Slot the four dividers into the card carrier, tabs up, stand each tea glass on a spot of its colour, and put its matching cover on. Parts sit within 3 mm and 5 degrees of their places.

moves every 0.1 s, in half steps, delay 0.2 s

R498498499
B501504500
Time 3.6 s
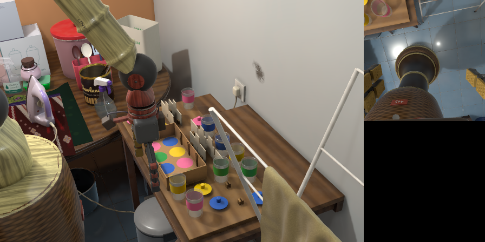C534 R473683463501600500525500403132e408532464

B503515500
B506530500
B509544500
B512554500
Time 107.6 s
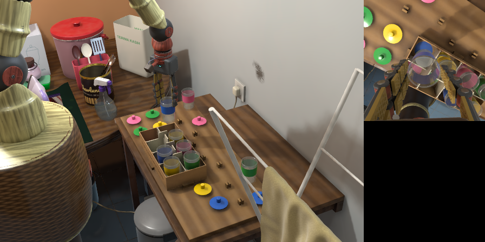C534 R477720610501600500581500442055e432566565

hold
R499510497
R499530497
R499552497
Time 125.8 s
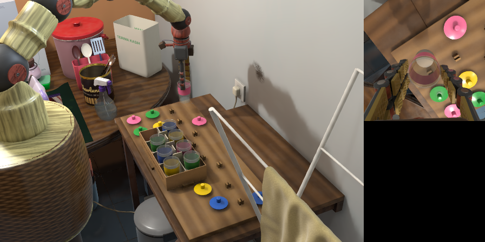C534 R489727659501600502486502401054e438597591

R440454387496504502500
R439462385496504502500
R437470381497504501500
R436476378497504501500
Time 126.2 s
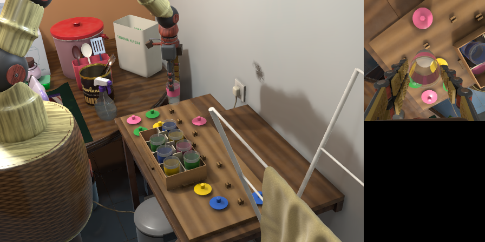C534 R479720640501600502484502401054e432576579

R437482381499504502500
R440488387498504503500
R446498400
R455506417497502501500
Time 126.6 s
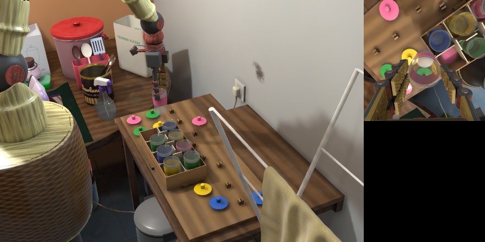C534 R465716614500600502481502402054e425563567

R469510441
R481514464
R492510482
hold
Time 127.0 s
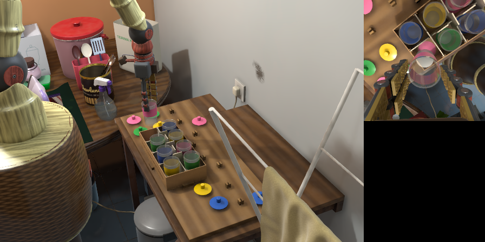C534 R460719603500600501480501402054e423560562

R499496497
hold
hold
R498510499
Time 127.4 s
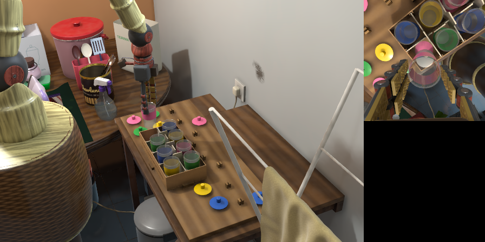C534 R460720603500600501480501402054e424561562

R498530499502500501500
R498552499
R501564498503500499500
R499572497
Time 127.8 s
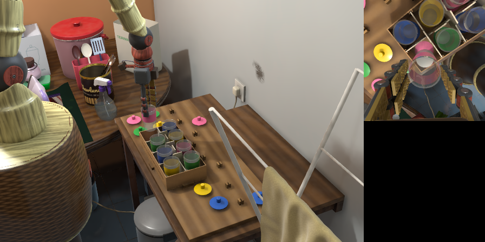C534 R460728603499600501480501402054e426565565

R496570495
R497558498
R498542496
R499526497
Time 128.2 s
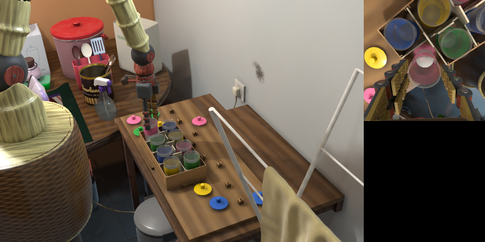C534 R460742603500600502480502402054e431576570

R498516496500500500510
hold
hold
hold
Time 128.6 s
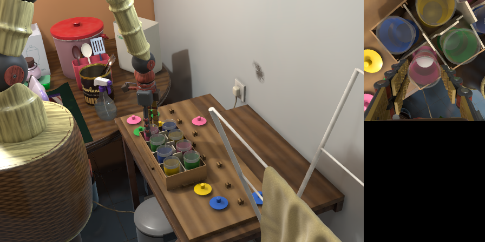C534 R460745603500600502480502402055e432579572

R499498497
hold
hold
hold
